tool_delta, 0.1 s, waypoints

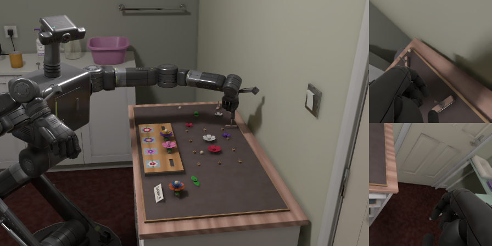R -338 633 1068, 0 100 0, 88 0 -47, 14, tips 17 27 106, 18 67 108, 6 43 74, -10 40 66, -21 39 60. L 241 817 1780, -1 100 0, -12 0 -99, 13, tips 17 -27 106, 17 -66 107, 6 -43 74, -10 -40 66, -22 -39 60. Base. Camera 893, 1 43 90, 100 -2 0

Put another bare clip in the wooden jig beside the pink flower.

R500500500500500501499i500500500m500500500r500500500l500500501 L503499514501500496501t500500500i500500500m500500500r500501500l500500499 B500500500
